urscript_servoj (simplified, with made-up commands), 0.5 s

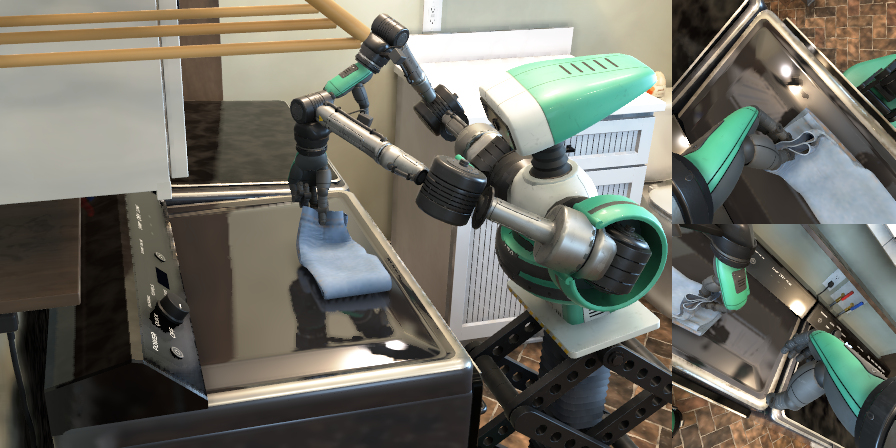R joints 150 88 -85 121 -81 103 -147, 383 -345 1136, -2 0 -100, 100 1 -2, 68, tips 15 5 124, 21 88 125, 4 88 126, -12 89 122, -28 90 109. L joints 126 -16 -90 46 113 -97 -31, 482 -144 1027, 4 53 -85, 7 84 53, 0, tips 15 -35 126, 25 -50 126, 7 -50 126, -10 -43 56, -22 -42 51. Torso joints 163. Base. Camera 860 1333 1734, -24 -87 -43, -97 26 1
right: servoj([2.6173, 1.5365, -1.4830, 2.1041, -1.4196, 1.7995, -2.5693])
right: rq_move(74)
right: set_thumb([0.015, 0.005, 0.124])
right: set_index([0.021, 0.088, 0.125])
right: set_middle([0.004, 0.088, 0.126])
right: set_ring([-0.012, 0.089, 0.122])
right: set_little([-0.028, 0.090, 0.109])
left: servoj([2.1963, -0.2733, -1.5687, 0.7988, 1.9650, -1.6868, -0.5361])
left: rq_move(254)
left: set_thumb([0.015, -0.035, 0.126])
left: set_index([0.025, -0.050, 0.126])
left: set_middle([0.007, -0.050, 0.126])
left: set_ring([-0.010, -0.043, 0.056])
left: set_little([-0.022, -0.042, 0.051])
set_torso([0.163])
set_base([0.000, 0.000, 0.0000])

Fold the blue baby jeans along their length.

right: servoj([2.6194, 1.5337, -1.4811, 2.1018, -1.4180, 1.8019, -2.5684])
right: rq_move(73)
right: set_thumb([0.015, 0.004, 0.124])
right: set_index([0.021, 0.088, 0.126])
right: set_ring([-0.012, 0.090, 0.122])
left: servoj([2.1691, -0.2930, -1.5917, 0.7959, 1.9479, -1.6786, -0.5354])
left: rq_move(255)
left: set_thumb([0.020, -0.077, 0.105])
left: set_index([0.019, -0.033, 0.117])
left: set_middle([0.004, -0.032, 0.114])
left: set_ring([-0.011, -0.044, 0.055])
left: set_little([-0.021, -0.041, 0.051])
set_base([0.000, 0.000, 0.0002])
